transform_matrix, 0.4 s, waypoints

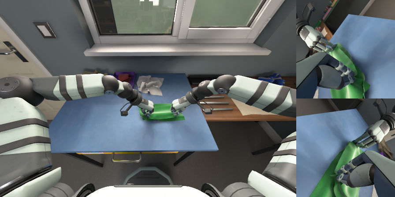R 429 -156 861, -1 -1 -100, 1 100 -1, 0, tips 12 34 105, 17 44 106, 3 45 107, -10 38 102. L 422 2 861, 0 0 -100, -1 100 0, 0, tips 12 -34 104, 19 -42 106, 4 -43 106, -11 -38 103. Base. Head 0 49. Camera 132 -1 1328, 66 0 -75, 0 -100 0
right matrix: -1.000 0.006 -0.006 0.429 0.006 1.000 -0.006 -0.156 0.006 -0.006 -1.000 0.861; gripper: 0.000; thumb: 0.012 0.034 0.105; index: 0.017 0.044 0.106; middle: 0.003 0.045 0.107; ring: -0.010 0.038 0.102
left matrix: -1.000 -0.006 0.003 0.422 -0.006 1.000 -0.004 0.002 -0.003 -0.004 -1.000 0.861; gripper: 0.000; thumb: 0.012 -0.034 0.104; index: 0.019 -0.042 0.106; middle: 0.004 -0.043 0.106; ring: -0.011 -0.038 0.103
base: 0.000 0.000 0.000
head: 0.001 0.849

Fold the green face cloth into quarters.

right matrix: -1.000 0.006 -0.006 0.428 0.006 1.000 -0.007 -0.156 0.006 -0.007 -1.000 0.854; thumb: 0.014 0.050 0.098; index: 0.017 0.034 0.102; middle: 0.004 0.038 0.103; ring: -0.010 0.039 0.102
left matrix: -1.000 -0.005 0.003 0.420 -0.006 1.000 -0.004 0.003 -0.003 -0.004 -1.000 0.854; thumb: 0.014 -0.048 0.099; index: 0.017 -0.034 0.103; middle: 0.004 -0.037 0.103; ring: -0.010 -0.039 0.102
